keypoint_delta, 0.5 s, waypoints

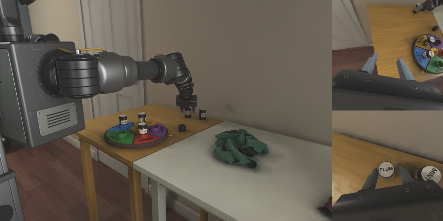R 119 376 1286, 14 77 63, 98 -1 -21, 55. L -413 211 1259, 59 77 25, 39 0 -92, 55. Camera 1237, -1 28 96, 100 2 0

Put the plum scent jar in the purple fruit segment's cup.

R499500500523499496478499506
